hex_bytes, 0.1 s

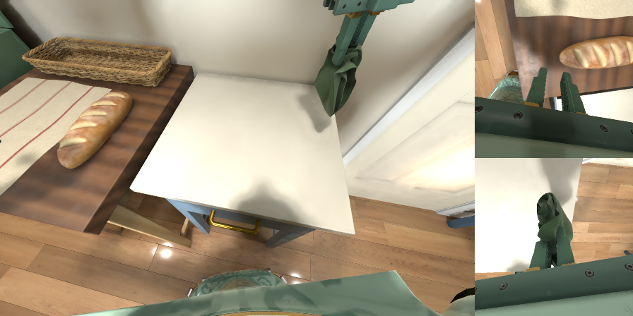R 199 154 328, 10 99 1, 99 -10 10, 9. L -373 184 140, -15 97 21, 47 -11 87, 22. Base. Head -6 57. Camera 1164, 0 84 54, 100 0 0

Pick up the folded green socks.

800800800800800800F37800800800800800800CD872E8867D0800800
